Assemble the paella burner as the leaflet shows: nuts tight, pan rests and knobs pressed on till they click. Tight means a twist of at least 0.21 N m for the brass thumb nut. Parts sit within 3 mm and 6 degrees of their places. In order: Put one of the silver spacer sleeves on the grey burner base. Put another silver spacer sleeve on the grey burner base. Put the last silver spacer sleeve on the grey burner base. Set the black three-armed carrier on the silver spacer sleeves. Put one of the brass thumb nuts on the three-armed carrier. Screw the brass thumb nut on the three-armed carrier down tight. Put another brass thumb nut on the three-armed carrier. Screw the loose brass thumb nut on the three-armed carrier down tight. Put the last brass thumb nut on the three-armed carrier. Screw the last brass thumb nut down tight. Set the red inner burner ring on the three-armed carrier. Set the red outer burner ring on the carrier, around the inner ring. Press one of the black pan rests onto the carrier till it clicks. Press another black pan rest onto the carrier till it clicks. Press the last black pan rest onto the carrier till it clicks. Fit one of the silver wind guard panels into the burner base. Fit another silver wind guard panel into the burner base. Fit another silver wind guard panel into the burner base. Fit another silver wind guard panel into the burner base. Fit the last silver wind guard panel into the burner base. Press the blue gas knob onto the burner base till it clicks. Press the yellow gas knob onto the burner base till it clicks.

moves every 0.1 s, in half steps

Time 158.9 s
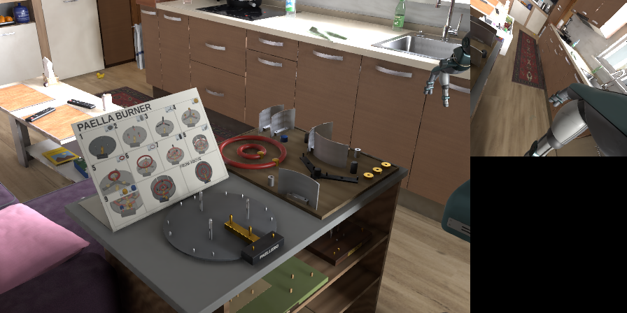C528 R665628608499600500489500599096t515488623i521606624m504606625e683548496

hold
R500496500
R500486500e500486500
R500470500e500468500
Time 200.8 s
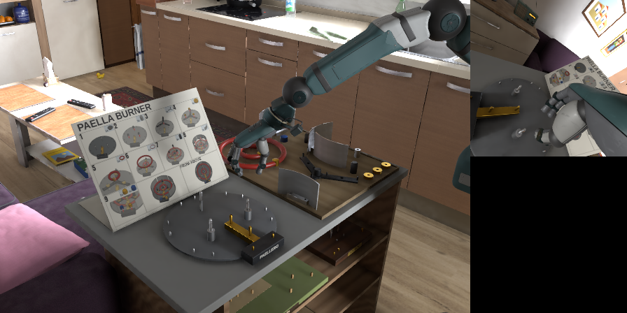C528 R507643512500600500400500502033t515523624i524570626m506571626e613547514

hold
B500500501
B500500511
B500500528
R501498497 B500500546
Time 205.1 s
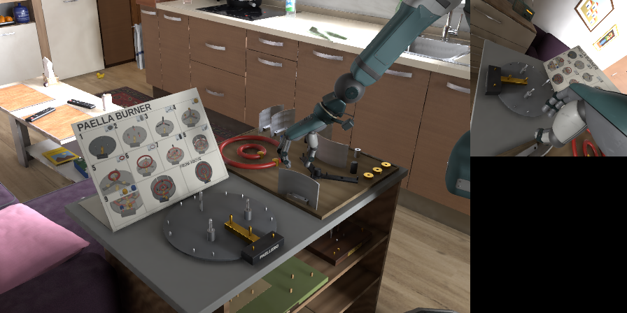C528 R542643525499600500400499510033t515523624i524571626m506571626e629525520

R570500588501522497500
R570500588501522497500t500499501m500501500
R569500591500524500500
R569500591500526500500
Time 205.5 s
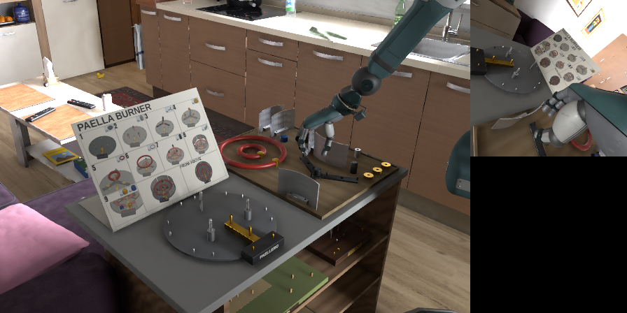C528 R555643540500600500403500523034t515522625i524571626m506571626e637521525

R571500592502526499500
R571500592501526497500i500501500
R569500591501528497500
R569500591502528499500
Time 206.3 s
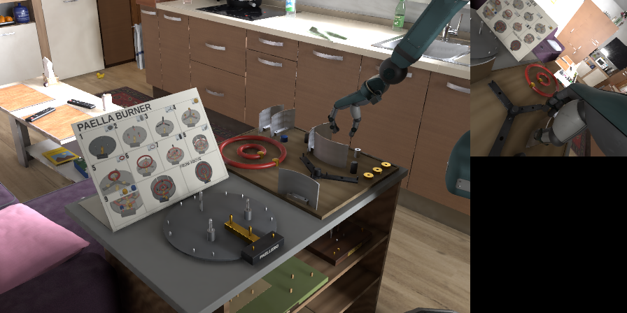C528 R585643577499600500421500562035t515522625i524572626m506572626e649518532

R574500593501530497500
R573500591499530498500
R569504587502528499500
R564510580502526499500
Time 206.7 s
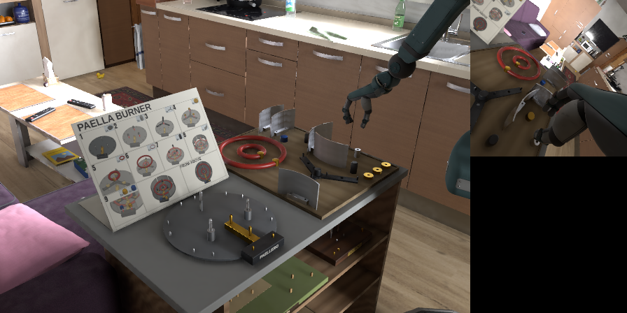C528 R597644592500600499434500575036t515522625i524572626m506573626e652519536

R551526564502520499500
R535540544502512499500
R520548524502506499500
R509544512
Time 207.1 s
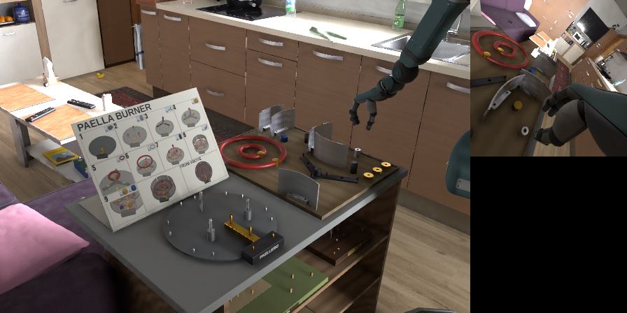C528 R606651603500600500444500583036t515522625i524572626m506573626e650522545

R503528503
hold
hold
R503500501
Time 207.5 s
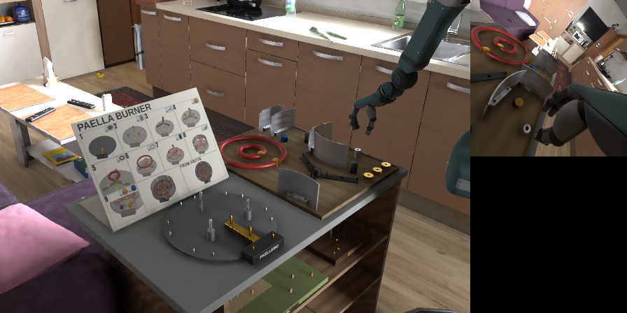C528 R606654603500600500444499583036t515522625i524572626m506573626e648524548

R501504502
R499524503499500498500
R499546503
R499560503
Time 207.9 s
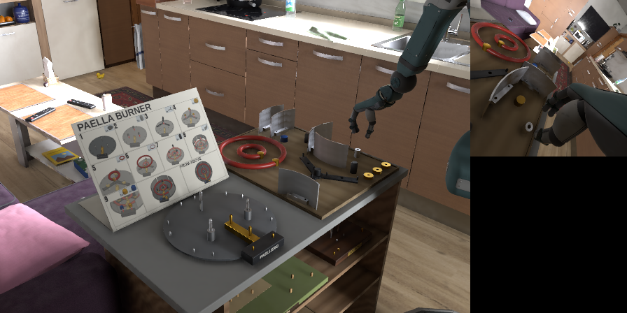C528 R606659604500600500444500583036t515522625i524572626m506573626e645526552

R498564501500500500500
R500558500
R500550500
R500538500
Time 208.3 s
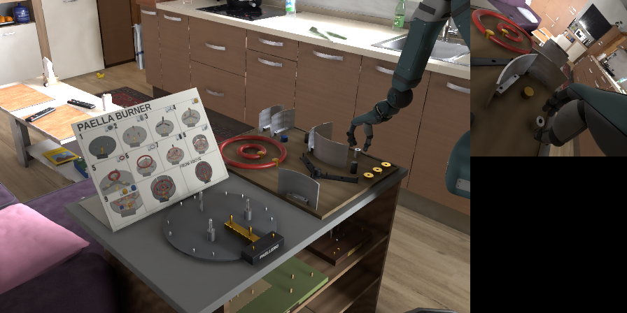C528 R606671604501600500444501583036t515522625i524572626m506573626e639534562

R500528500
R500516500
hold
hold
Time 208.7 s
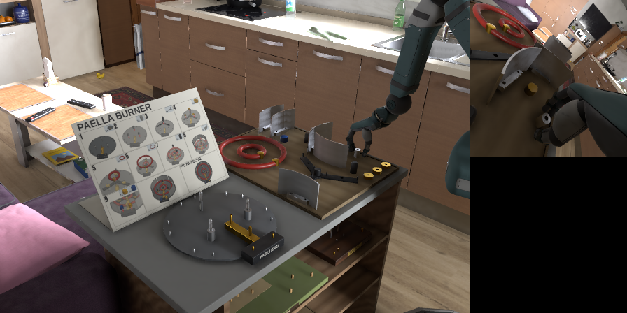C528 R606675604500600500444500583036t515522625i524572626m506573626e637537565

hold
Rt500508500i499494500m500494500
hold
Rt500508500i500494500m500494500
Rt500506500i500494500m500494500
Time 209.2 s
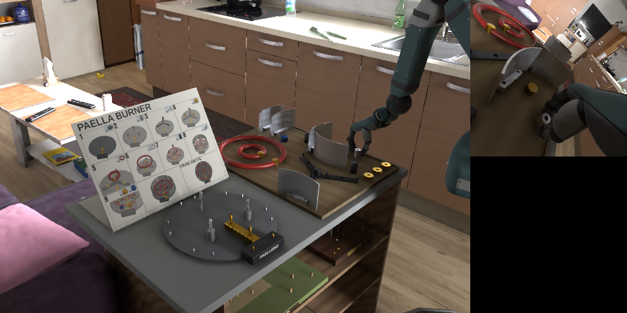C528 R606675604500600500444500583023t515529625i524566626m506567626e637537565

Rt500506500i500494500m500494500
Rt500506500i500494500m500494500
Rt500502499i500499499m500494499
Rm500494499
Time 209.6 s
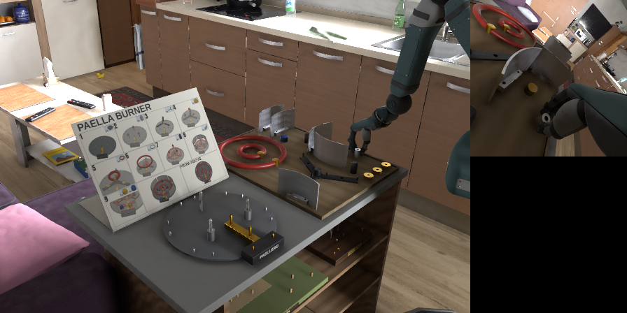C528 R606675604500600500444500583014t514532626i524562626m506560626e637537565

Rt501508498i499495499m500498499
Rt501514497i499493499m500498499
Rt501515496i499492498m500498498
Rm500496498
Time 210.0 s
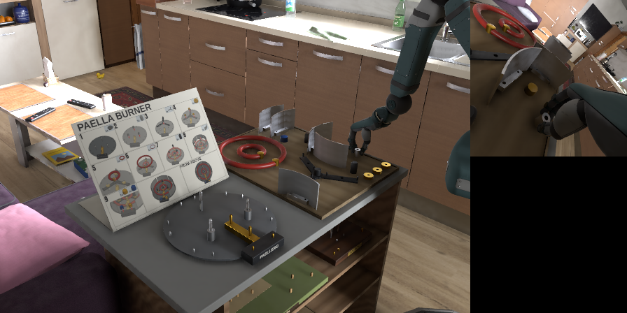C528 R606675604500600500444500583012t514534625i524562626m507560626e637537565

R500500500t502512497
R500486500m499495498
R500460500t503512496
R500434500t503513496
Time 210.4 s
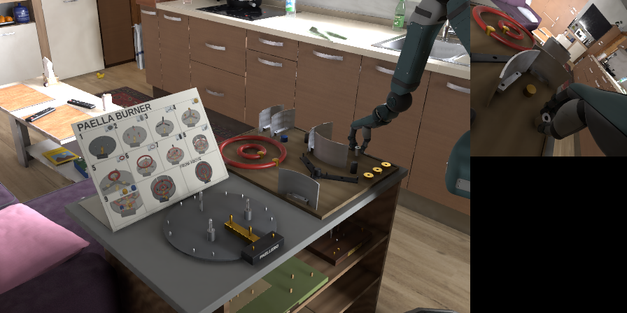C528 R606672604500600500444500583011t514534625i525562626m506560625e639534562

R500414500i498492498m500495498
R495402498t503513496
R488396492500496500500t503514496i498491498
R466410479499490498500i498490497m500495498
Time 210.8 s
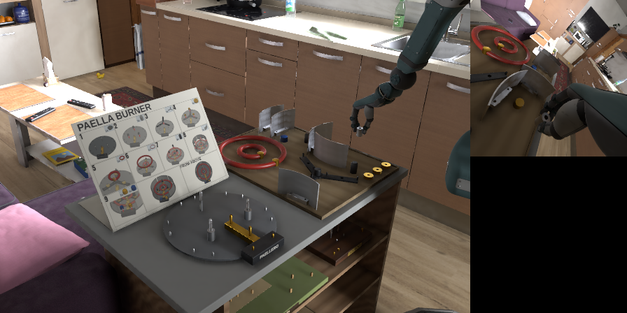C528 R605652603500600500443500582011t514535625i524562626m506559625e648523547

R439436462499482498500t503515495m500494497
R417466449500476500500
R405486441500472500500
R402498438498472501500m500495498
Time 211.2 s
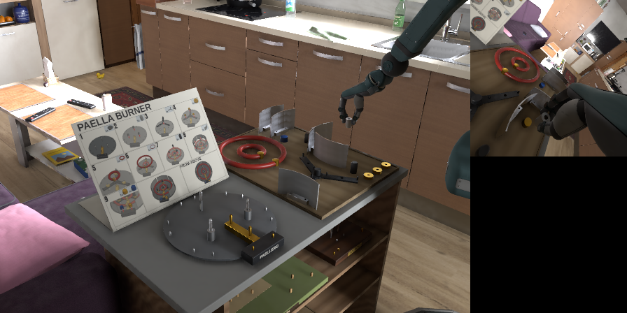C528 R593643596500600500432500574011t514535625i524562626m506559625e649520538

R399500437498472501500
R399502435498474501500
R398502433498474501500
R400502432501474502500
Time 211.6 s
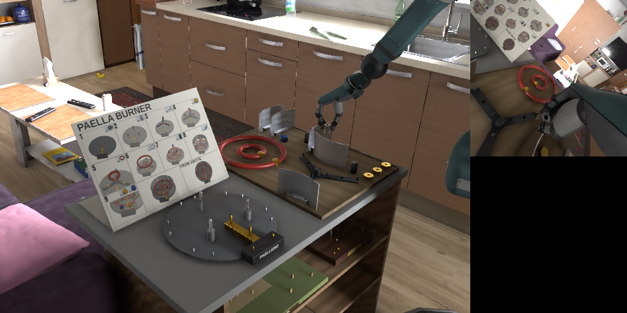C528 R570643582501600500418501557011t514535625i524562626m507559625e641522537

R400502434501476502500
R400502434499478503500
R400502432498478501500
R400502432498478501500
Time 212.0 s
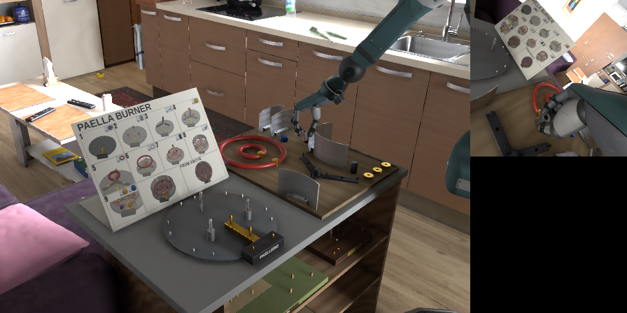C528 R550643569501600500410501543011t515535625i524562626m507559625e632525535

R400502434501480502500
R403502435499482503500
R403502435499482503500
R402502433498484501500
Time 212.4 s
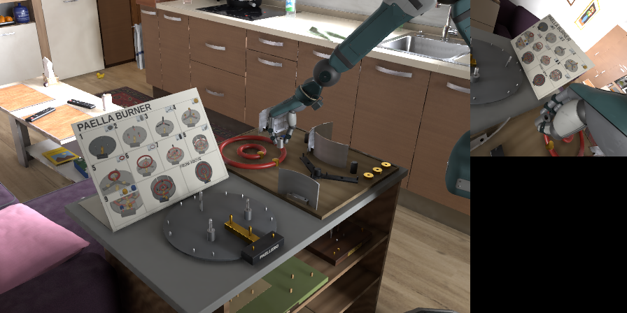C528 R530643557501600500405501530011t515535625i524562626m507559625e621531532

R402502433500484500500
R403502435501484502500
R404502437501486502500
R404502437499486503500
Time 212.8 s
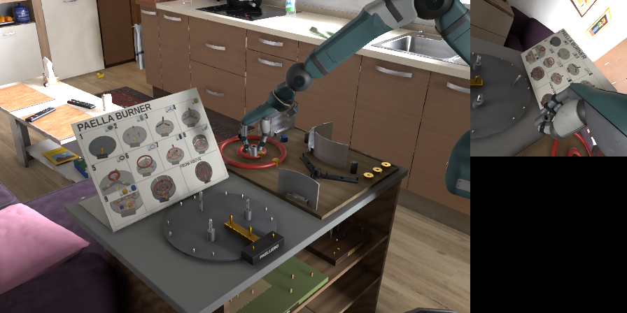C528 R510643544501600500402501519011t515535625i524562626m507559625e610540528

R404502437499488503500
R404502437499488503500
R406500438501488502500
R410506441501490502500i498489496
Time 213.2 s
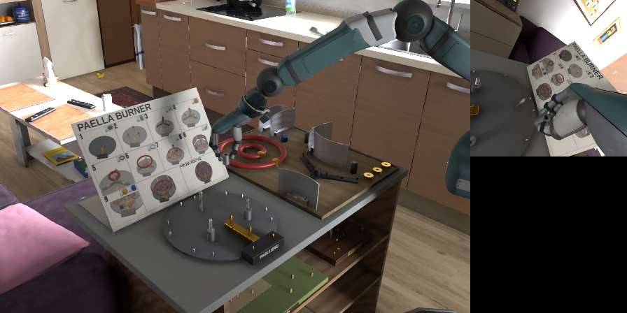C528 R491643531501600500401501510011t515535625i524562626m507559625e599553524

R418514447499492503500
R435528457499494503500
R459544473501496502500
R480550487
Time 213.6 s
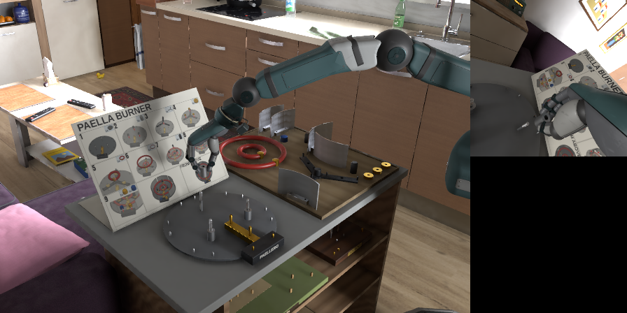C528 R478647523501600500400501505011t515534625i525562626m507559625e590569521

R491548495
R497534499
R500516500
hold
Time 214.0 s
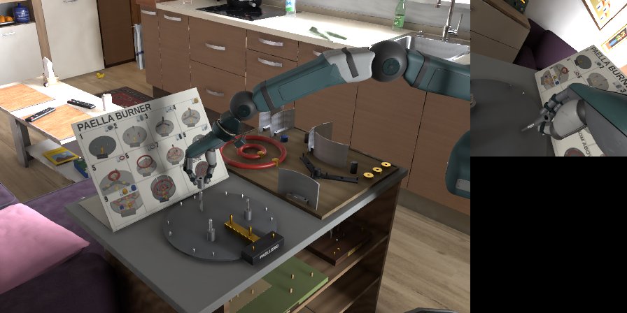C528 R476656522501600500400501505011t515534625i525562626m507559625e588574520

R500500500500500500500
hold
hold
R501500502
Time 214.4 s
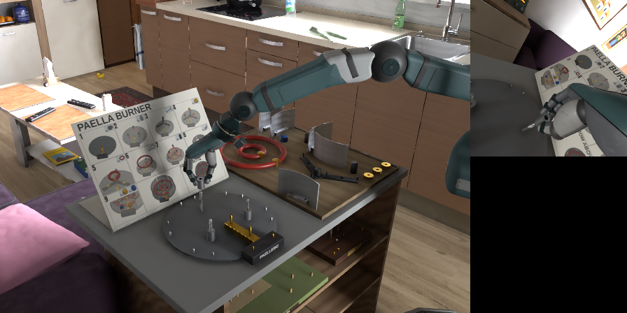C528 R476656522501600500400501505011t515534625i525562626m507559625e588574520

R501504502
R501508502
R500510500
R500510500
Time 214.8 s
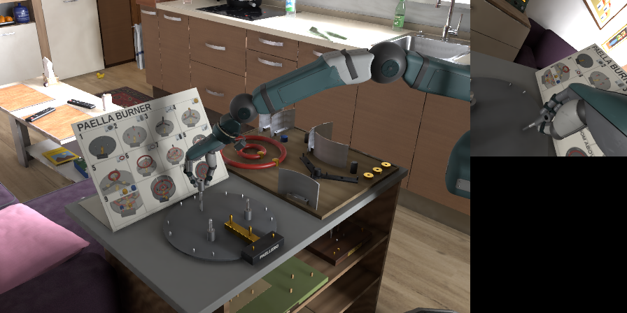C528 R476657522501600500400501505011t515534625i525562626m507559625e588575520

R500510500
R503512501
R503512501
R500512500
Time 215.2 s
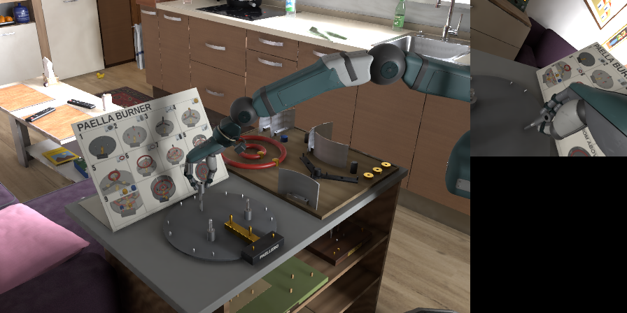C528 R476660522500600500400500505011t515534625i525562626m507559625e587576520

R500512500
R500514500
R501512502
R501510502
